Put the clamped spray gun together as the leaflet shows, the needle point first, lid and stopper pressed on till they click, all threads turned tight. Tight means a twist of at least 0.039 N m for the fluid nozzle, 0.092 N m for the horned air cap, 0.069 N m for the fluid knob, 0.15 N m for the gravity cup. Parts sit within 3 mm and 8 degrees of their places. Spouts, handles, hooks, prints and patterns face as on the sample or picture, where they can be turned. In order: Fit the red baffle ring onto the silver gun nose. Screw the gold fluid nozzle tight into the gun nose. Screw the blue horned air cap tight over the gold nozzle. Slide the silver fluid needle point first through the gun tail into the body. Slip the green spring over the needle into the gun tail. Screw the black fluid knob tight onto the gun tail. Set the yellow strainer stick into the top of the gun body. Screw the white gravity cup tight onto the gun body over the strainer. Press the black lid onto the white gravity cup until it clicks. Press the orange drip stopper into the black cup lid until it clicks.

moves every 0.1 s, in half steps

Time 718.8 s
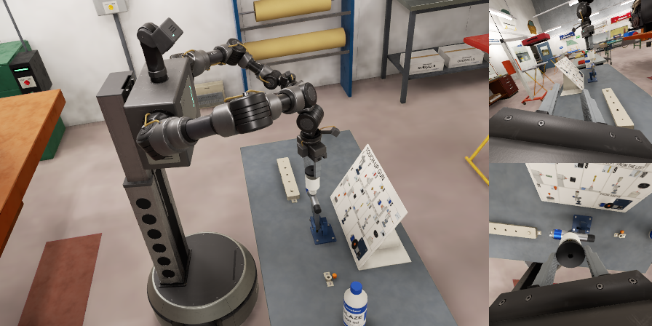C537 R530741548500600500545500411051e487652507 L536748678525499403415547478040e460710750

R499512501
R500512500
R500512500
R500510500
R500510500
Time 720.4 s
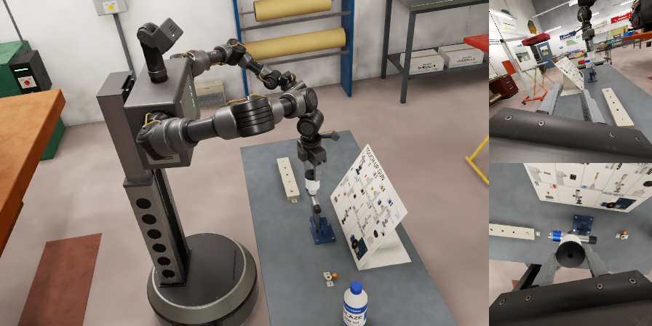C537 R530745548500600500545500411058e488655507 L536748678525499403415547478040e460710750

hold
R500496500
R500484500
R500470497
R500464489
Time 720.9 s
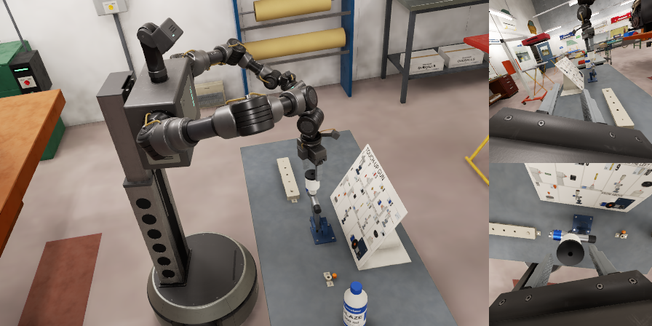C537 R530742548500600500545500411068e487653507 L536748678525499403415547478040e460710750

R504466475e485474492
R509474451
R512484428
R514500413
R514514404
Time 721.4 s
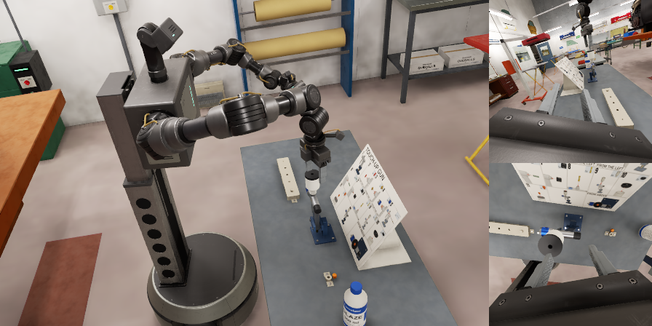C537 R532737535500600501545501411068e483650501 L536748678525499403415547478040e460710750

R514536407
R515556417
R513576427497508500500
R513590432499514499466
R509598437499518499500e507576469
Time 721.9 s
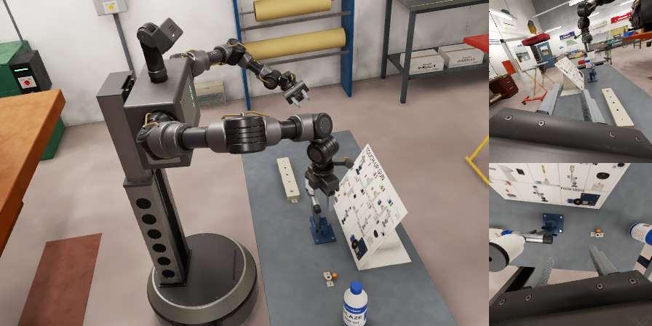C537 R536752515500600500541500409068e482660492 L536748678525499403415547477040e460710750

R509600437500520500500e504590466
R509598437500520500500e504586475
R509598434500520500500e502578482
R510594432499518499500e500572486
R511592430499518499500e503574494
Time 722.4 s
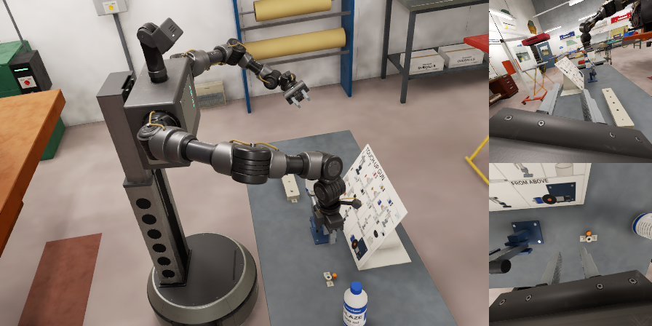C537 R538776499499600500525500403034e483681487 L536748678525499403415547478040e460710750

R510582435499514499500
R509574442500510500500
R507564461
R504556475499502499500
R503540489
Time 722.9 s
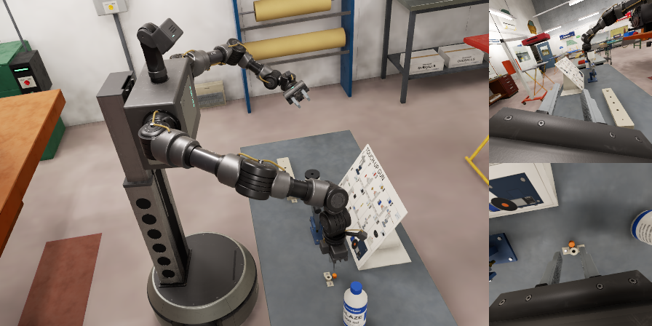C537 R540794486499600500518500402034e485695489 L536748678525499403415547478040e460710750

R502526496
R500514500
hold
hold
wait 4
R500502500
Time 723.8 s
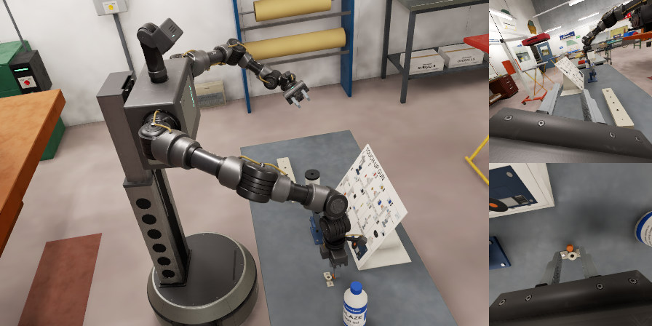C537 R540798486500600500517500402034e485698490 L536748678525499403415547478040e460710750

R499508501501500501500
R500518503
R500526503
R500528500501500499500
R500528500
